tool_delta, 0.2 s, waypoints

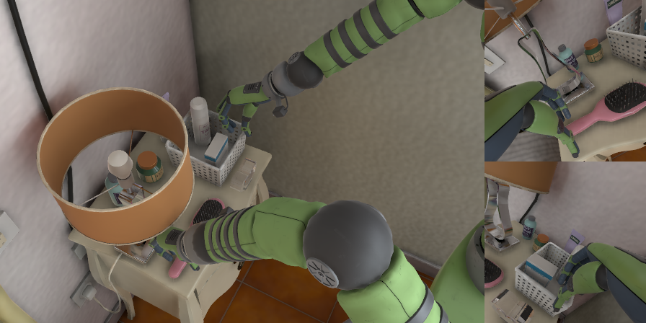R -12 1039 756, -13 99 -6, -94 -11 31, 26, tips 15 20 147, 23 61 144, 6 62 144. L -139 1107 451, 3 100 -2, 88 -4 -47, 46, tips 15 -11 146, 23 -71 143, 6 -71 144. Camera 1161, -1 84 54, 100 1 0

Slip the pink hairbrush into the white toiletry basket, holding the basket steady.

R500500500500500500499t500500501i500500500m499499500 L500500500t500500500i500499500m500500500
